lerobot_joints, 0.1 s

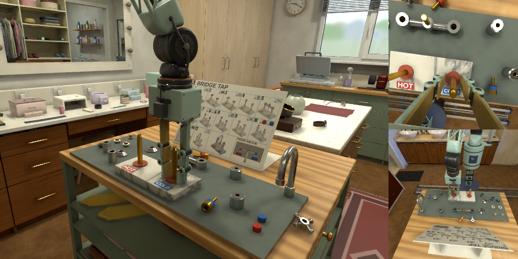R joints 17 50 99 0 31 -16, 805 -236 924, 1 0 -100, -1 -100 0, 46. Torso joints 233. Camera 323 -681 1257, 75 59 -30, 63 -78 4
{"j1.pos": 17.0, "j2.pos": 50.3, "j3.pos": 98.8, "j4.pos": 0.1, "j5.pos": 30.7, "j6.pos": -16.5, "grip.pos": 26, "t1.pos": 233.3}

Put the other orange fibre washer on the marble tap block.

{"j1.pos": 17.0, "j2.pos": 50.4, "j3.pos": 98.8, "j4.pos": 0.1, "j5.pos": 30.5, "j6.pos": -16.5, "grip.pos": 34, "t1.pos": 233.3}
